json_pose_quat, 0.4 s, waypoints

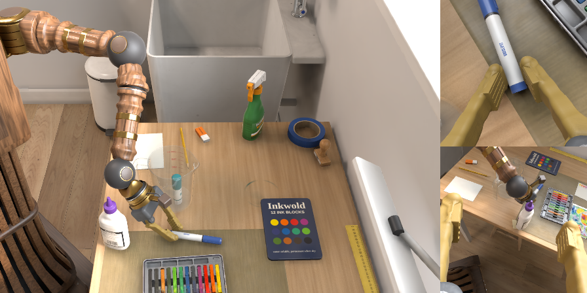R 377 -29 399, 37 79 -49, 87 -48 -11, 100. L 615 235 22, 56 25 -79, 42 -91 0, 16. Camera 1199 -274 1062, -47 54 -69, 74 68 3
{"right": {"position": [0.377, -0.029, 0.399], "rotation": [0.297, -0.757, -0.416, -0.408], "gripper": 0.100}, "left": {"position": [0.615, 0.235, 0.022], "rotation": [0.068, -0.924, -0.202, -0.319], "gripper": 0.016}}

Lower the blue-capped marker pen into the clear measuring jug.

{"right": {"rotation": [0.296, -0.757, -0.416, -0.408]}, "left": {"position": [0.615, 0.235, 0.031], "rotation": [0.071, -0.923, -0.201, -0.320], "gripper": 0.000}}
